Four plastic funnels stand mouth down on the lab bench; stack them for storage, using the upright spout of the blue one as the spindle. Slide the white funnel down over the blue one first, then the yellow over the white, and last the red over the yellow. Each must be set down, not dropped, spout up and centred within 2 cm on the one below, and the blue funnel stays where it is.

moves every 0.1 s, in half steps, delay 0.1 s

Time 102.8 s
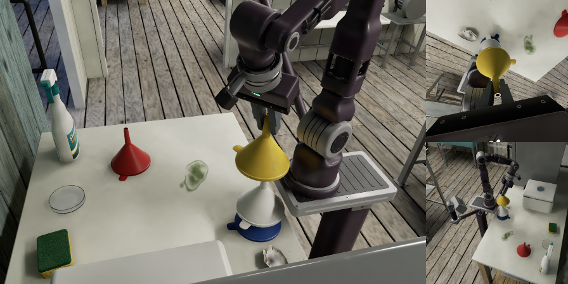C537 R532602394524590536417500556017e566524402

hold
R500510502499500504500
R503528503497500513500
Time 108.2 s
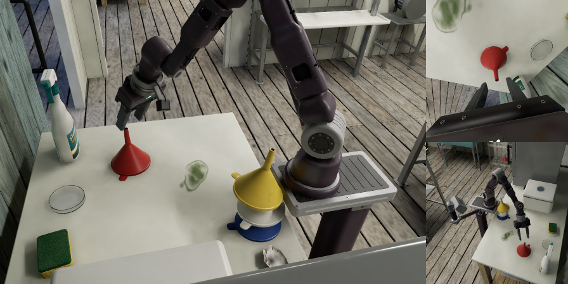C537 R449635444462587530437500423050e522536414

R483546514e463524507
R479556517500500500482e455532510
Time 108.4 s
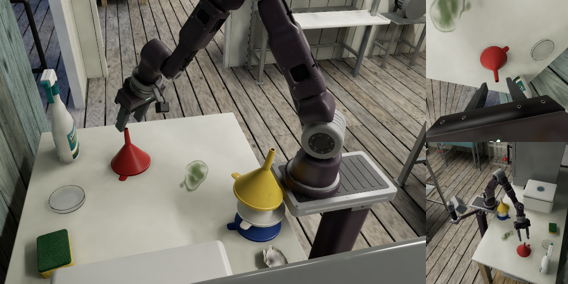C537 R448638445462587531437500423050e518538415

R479558517
R481552515
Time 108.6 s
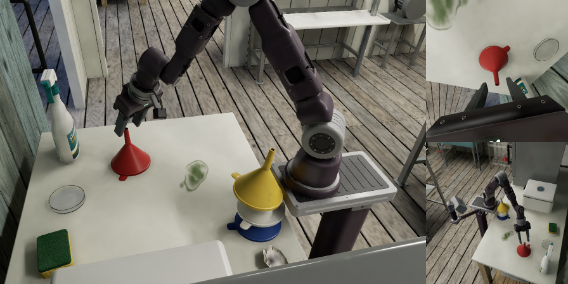C537 R446643447463588531437500423050e515540416

R486540511
R490528509
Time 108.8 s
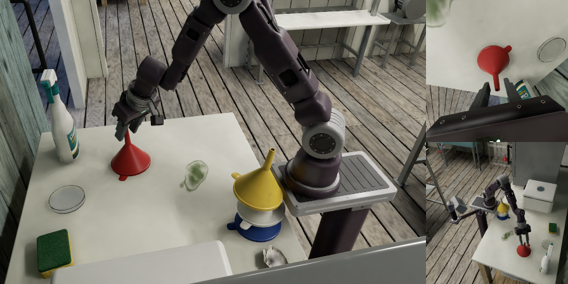C537 R444650449463588531437500423032e510545418

hold
hold
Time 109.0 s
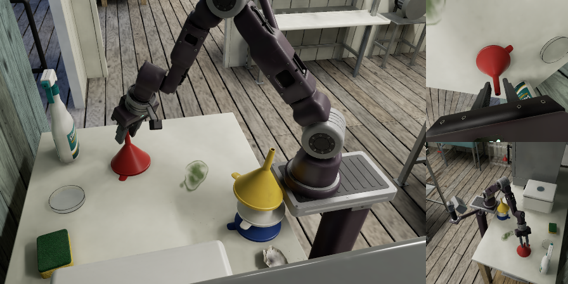C537 R443652449463588531437500423032e509546420

R500500500
R500500500500498500482
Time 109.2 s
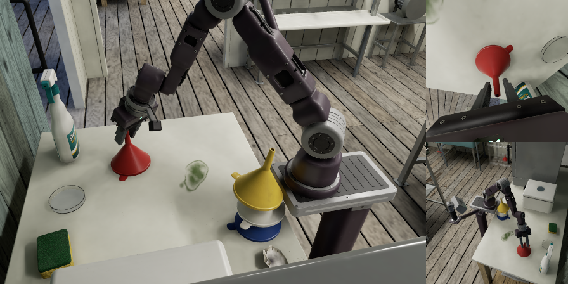C537 R443652449462587531437500423032e509546420

hold
hold
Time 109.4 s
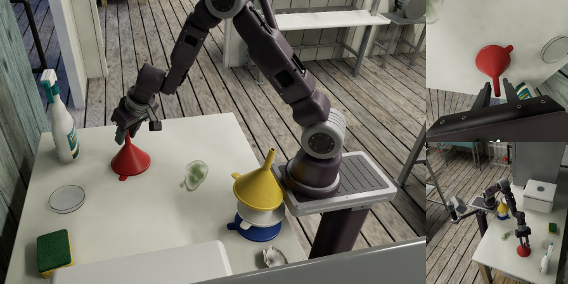C537 R443652449462587530437500422032e509546420

hold
hold
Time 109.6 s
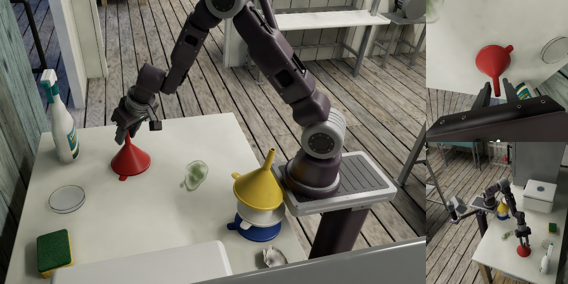C537 R443652449462587530437500422017e509546420

hold
hold
R500500500500500500495
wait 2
R502482500500500500507
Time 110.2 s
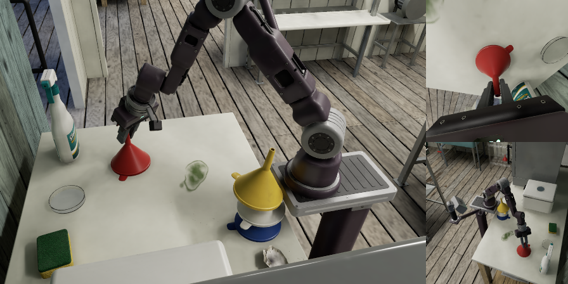C537 R443652449462587530437500422017e509546420

R503462497500502500500
R511446493500508500500
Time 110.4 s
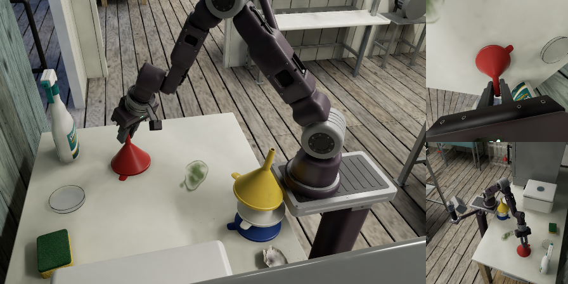C537 R443650449462587530437500422017e510544417

R520440487498516499500
R531436483495520495500
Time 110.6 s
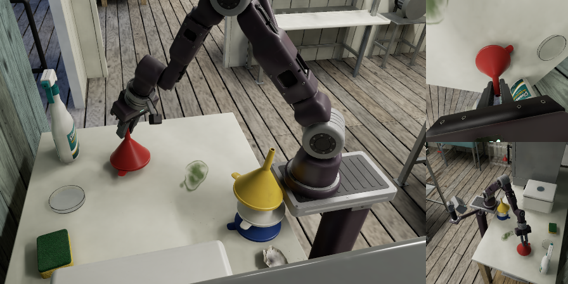C537 R444644448463587531435499424017e514541415

R543428474492526494500
R552422467490534494500
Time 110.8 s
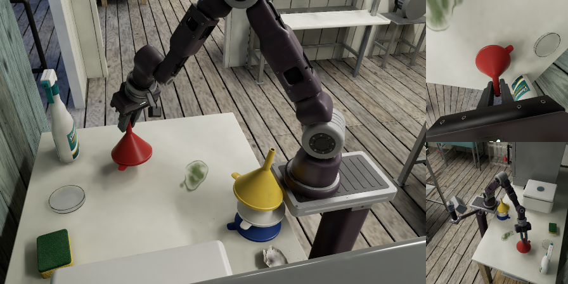C537 R447638447466589532429499429017e519537415

R561422461490538494500
R566424458492540494500
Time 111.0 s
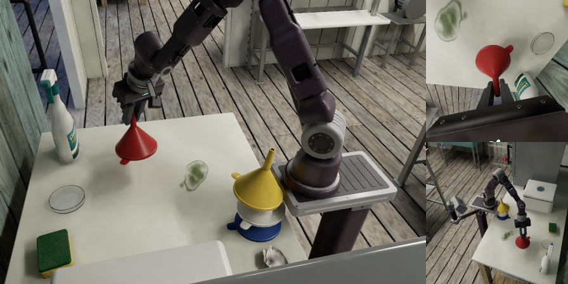C537 R453630443471590533421497438017e525534412

R570428457494540493500
R572430455495540495500
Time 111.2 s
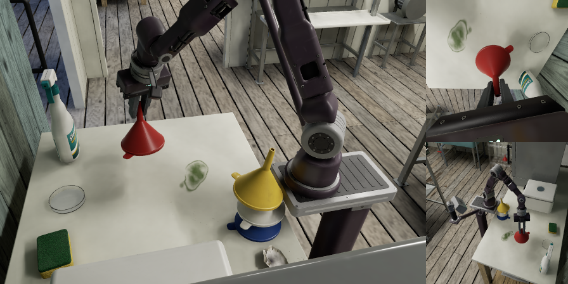C537 R459622439477591534414497449017e531531409

R573434454495540495500
R577436453497540495500
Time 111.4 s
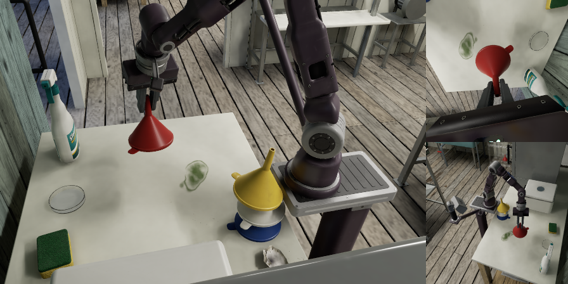C537 R465617435482592534409498458017e534529407

R577440453499540494500
R579442451501540496500
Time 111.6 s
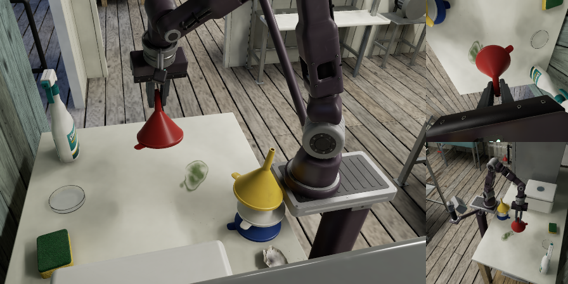C537 R472611430487593535405498470017e540527404

R583444450501542496500
R583448450501542496500
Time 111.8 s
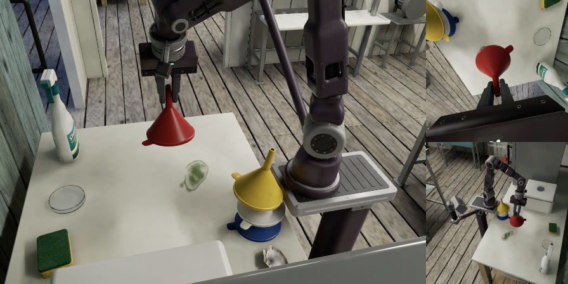C537 R480605425493593536401499483017e545526401

R584450447503542495500
R586454447505540495500
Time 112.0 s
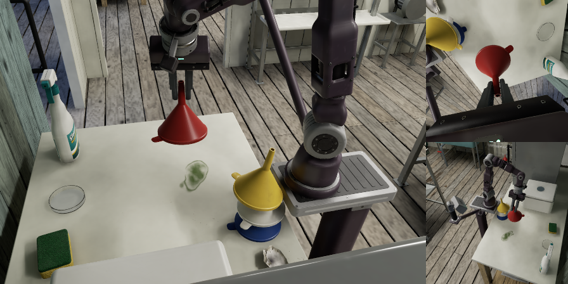C537 R490598419500593537400500500017e553525399

R588460447507540494500
R588464445507540496500
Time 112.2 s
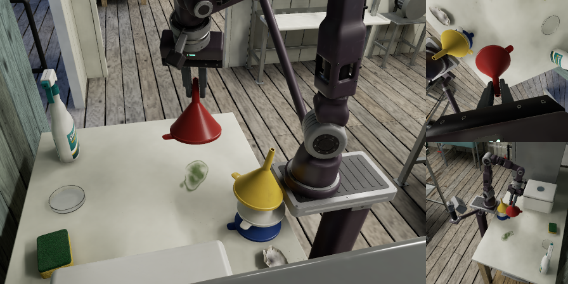C537 R497595414505592538401501510017e555525398

R590470444507542496500
R592476444510542498500
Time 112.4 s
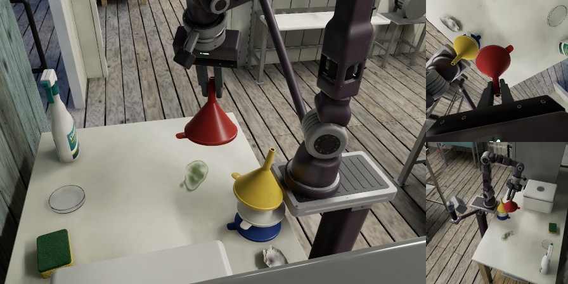C537 R505591409511591539403502523017e559524397

R590486444510540498500
R582492448510536498500
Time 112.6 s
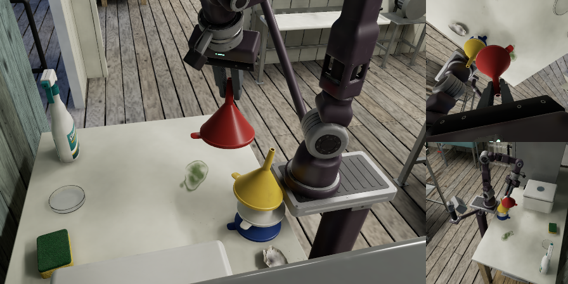C537 R517589402518590540408501539017e564524396

R567498460509530496500e516502490
R545502473507520496500e508500492
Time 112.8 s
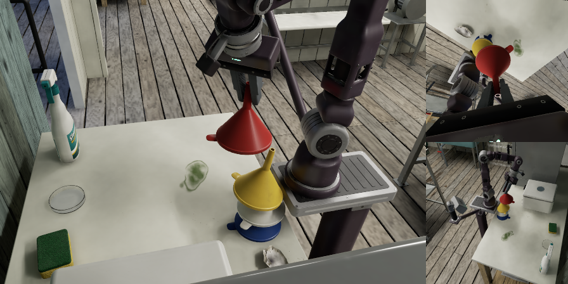C537 R523588397522589540412501547017e565524396

R524502486504512499500
hold
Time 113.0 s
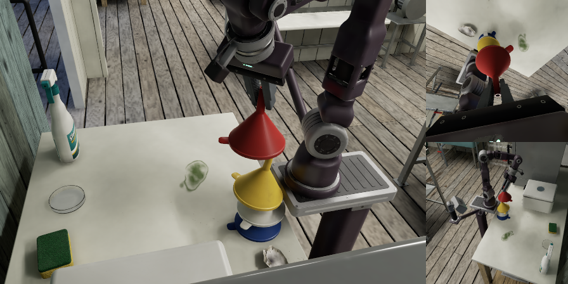C537 R529588394526587541416500554017e567524395

hold
hold
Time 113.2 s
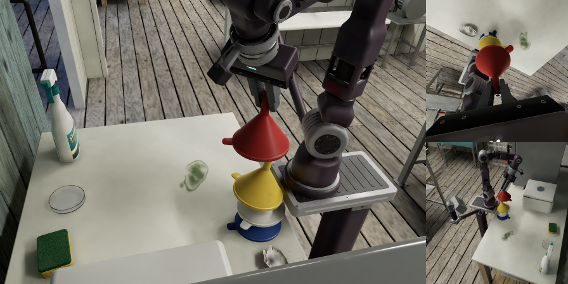C537 R529588394527587541416500555017e567525395

hold
R500504502
R505516503499500504500
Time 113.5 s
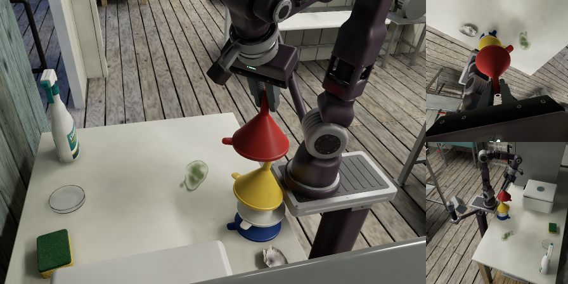C537 R529588394527587541416500555017e567524395

R509528504496500511500
R515540505495500515500
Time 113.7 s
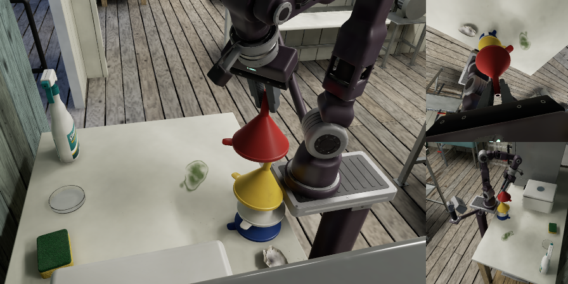C537 R530590394525588540416499555017e570525395

R522548507495500515500
R526552506495500515500
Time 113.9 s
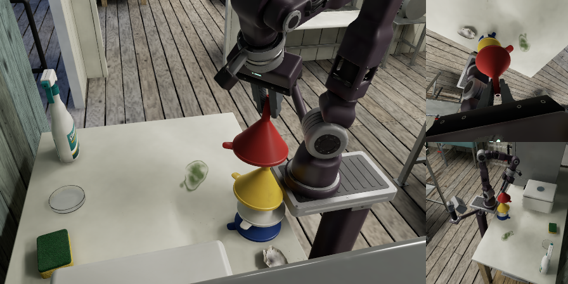C537 R531594394522589539417496555017e573525394

R526552506497500513500
R522550505498500511500
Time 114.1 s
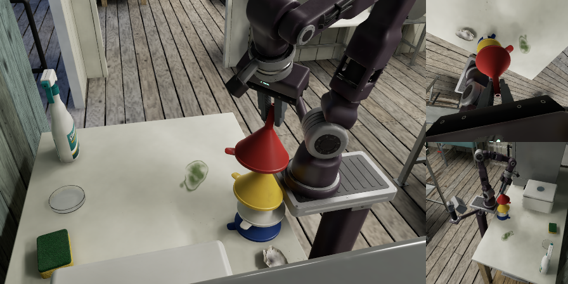C537 R534600395516591538417492555017e581527394

R517548502497500507500
R508536500
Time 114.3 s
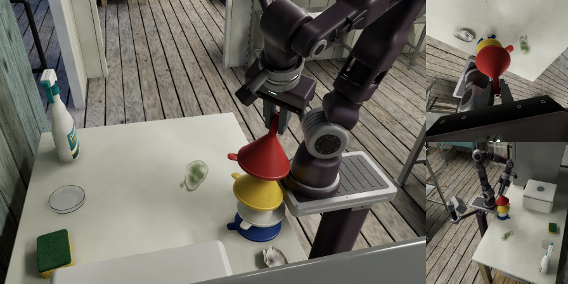C537 R536605396513592538417489555017e583527394

R502524500
R500520500
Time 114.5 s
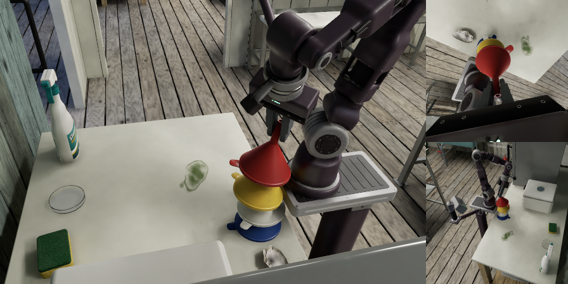C537 R537609396512592537417489555017e583527394

R500518500
R500510500
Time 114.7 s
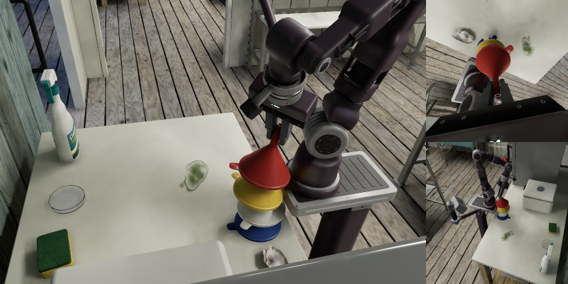C537 R537610396512592537417489555017e583527394

hold
hold
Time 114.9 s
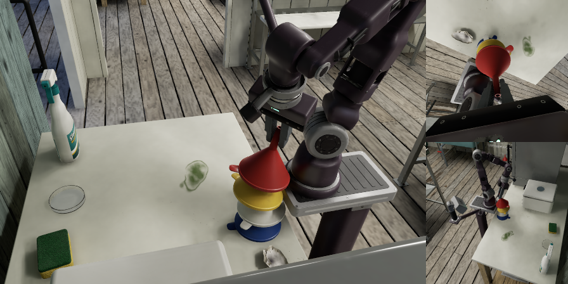C537 R537612396512592537417489555017e582527394

hold
R500500500500500500533
hold
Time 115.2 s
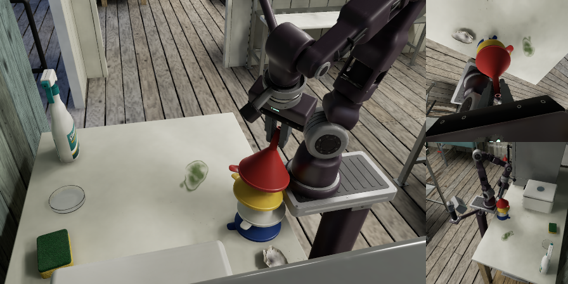C537 R537612396512592537417489555017e582527394

hold
hold
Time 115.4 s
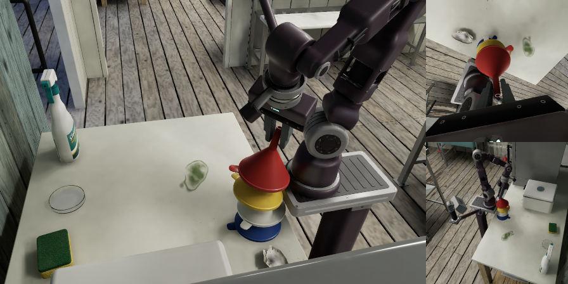C537 R537612396512592537417489555032e582527394

hold
hold
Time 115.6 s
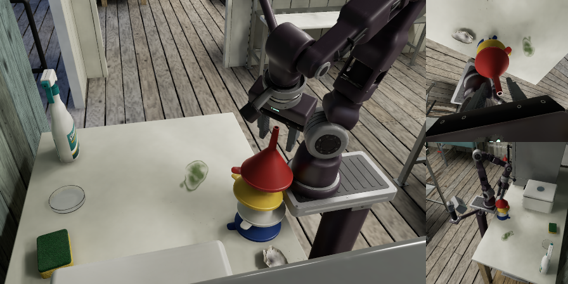C537 R537612396512592537417489555050e582527394

hold
hold
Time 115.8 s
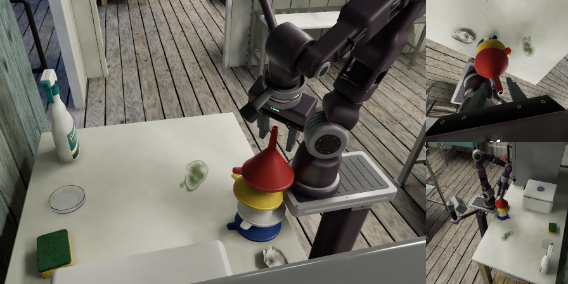C537 R537612396512592537417489555050e582527394

hold
hold
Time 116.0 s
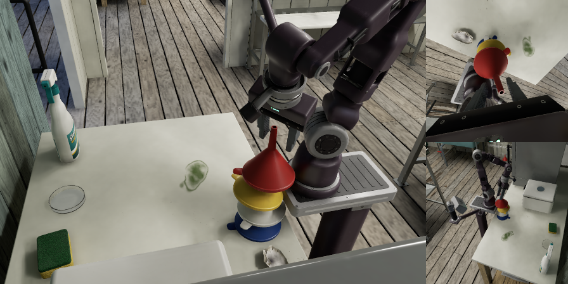C537 R537612396512592537417489555050e582527394

R492490492500500500515
R483478481500500500540
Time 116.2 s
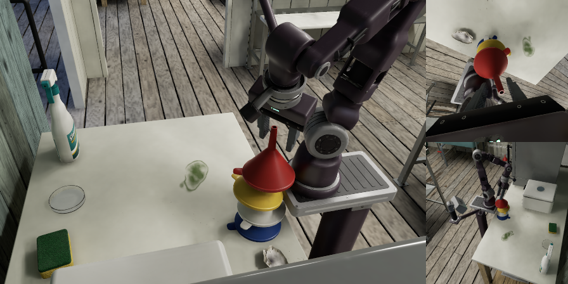C537 R537611395512592537417489555050e582527394

R474462467500500500540
R465448457500500500540
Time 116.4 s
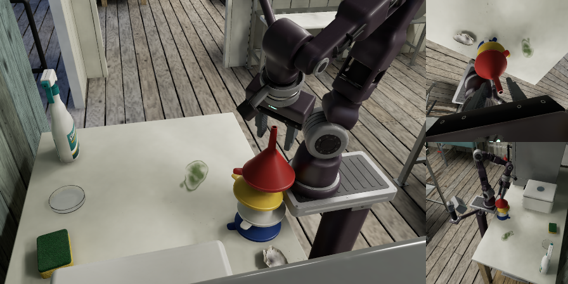C537 R534607392512592537417489555050e579526394

R458440450500500500540
R458442450500500500540
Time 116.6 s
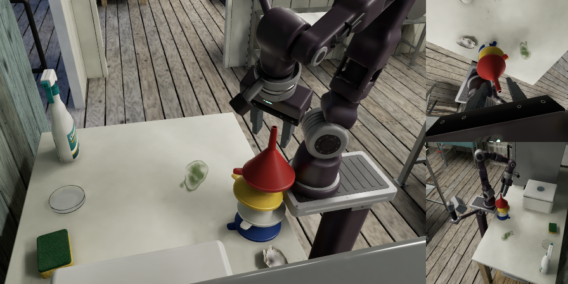C537 R531603389512592537417489555050e577526394

R463450457500500500540
R471460466500500500532e457498494
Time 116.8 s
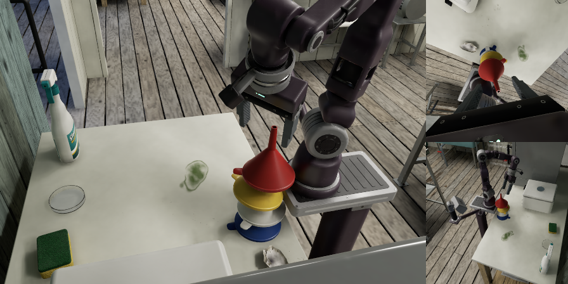C537 R527597384512592537417489555088e571525394

R477468471e470500484
R478470474e475500479
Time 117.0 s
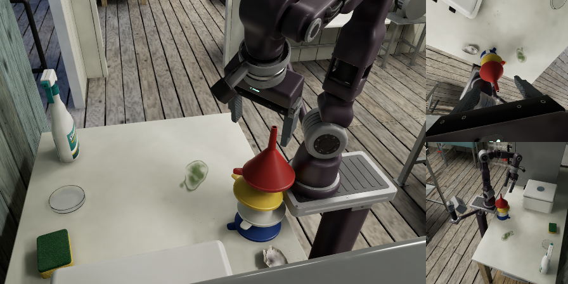C537 R524593380512592537417489555096e565525393

R480472476e477502481
R483476481e482502484
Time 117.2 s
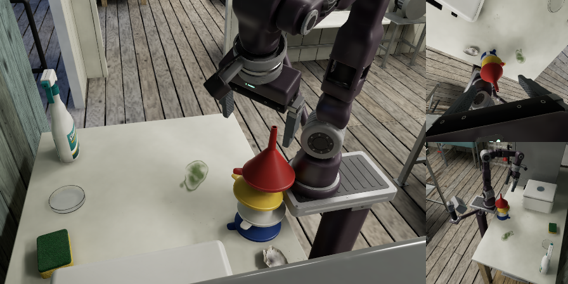C537 R522590378512592537417489555110e563525391

R491488488e489502490
hold
